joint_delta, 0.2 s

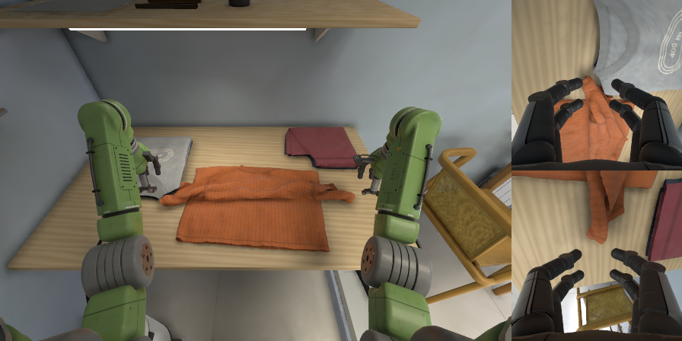R joints 20 10 68 48 115 157 96, 566 -365 109, 17 -3 -98, 98 -4 17, 42, tips 18 -29 147, 18 29 147, -18 29 147, -18 -29 147. L joints 17 7 75 45 111 160 -84, 565 334 128, 17 3 -98, 98 4 18, 41, tips 18 29 146, 18 -29 147, -18 -29 147, -18 29 147. Torso joints 569. Base. Head 0 46. Camera 114 0 637, 70 0 -72, 0 -100 0

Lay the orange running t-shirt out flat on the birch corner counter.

R491513509479477521518499t500501500i500500500m500501500r500499500 L490523494476479515528499t500500501i500499501m500500500r500501500 B500500500
